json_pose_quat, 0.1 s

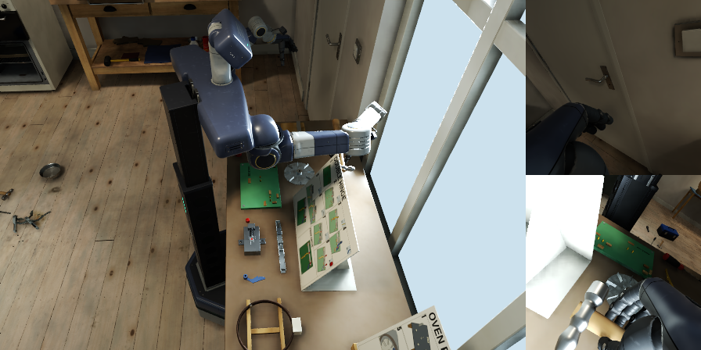R 481 -116 978, -1 -17 -99, -93 37 -5, 18, tips 16 32 124, 22 65 126, 4 64 125, -13 63 121, -28 62 109. L 487 420 1171, 28 -21 -93, -82 -56 -12, 96, tips 15 12 123, 21 -106 124, 4 -106 125, -13 -107 122, -28 -104 102. Base. Camera -250 -991 2077, 27 62 -74, 92 -39 0
{"right": {"position": [0.481, -0.116, 0.978], "rotation": [0.051, 0.557, -0.826, 0.066], "gripper": 0.018, "thumb": [0.016, 0.032, 0.124], "index": [0.022, 0.065, 0.126], "middle": [0.004, 0.064, 0.125], "ring": [-0.013, 0.063, 0.121], "little": [-0.028, 0.062, 0.109]}, "left": {"position": [0.487, 0.420, 1.171], "rotation": [0.028, 0.866, -0.466, 0.178], "gripper": 0.096, "thumb": [0.015, 0.012, 0.123], "index": [0.021, -0.106, 0.124], "middle": [0.004, -0.106, 0.125], "ring": [-0.013, -0.107, 0.122], "little": [-0.028, -0.104, 0.102]}, "base": [0.000, 0.000, 0.000]}

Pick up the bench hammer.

{"right": {"position": [0.480, -0.115, 0.981], "gripper": 0.003, "thumb": [0.017, 0.060, 0.113], "index": [0.021, 0.047, 0.119], "middle": [0.005, 0.057, 0.122], "ring": [-0.012, 0.060, 0.120], "little": [-0.027, 0.062, 0.109]}, "left": {"position": [0.487, 0.421, 1.171], "rotation": [0.027, 0.866, -0.466, 0.179]}}
